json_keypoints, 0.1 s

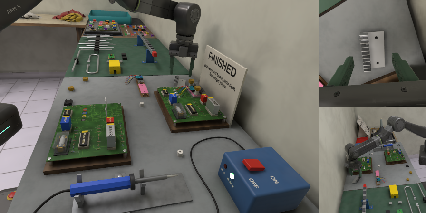R 627 488 57, 1 0 -100, 100 -3 1, 68. Base. Camera 613 -329 361, -7 86 -51, 99 12 7
{"arm": {"points": [626.2, 488.5, 176.9, 583.0, 489.8, 56.6, 670.9, 487.0, 57.1]}, "base": [0.0, 0.0, 0.000]}

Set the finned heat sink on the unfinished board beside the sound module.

{"arm": {"points": [626.8, 488.1, 168.8, 583.4, 489.7, 48.6, 671.3, 486.1, 49.0]}, "base": [0.1, -0.2, 0.000]}
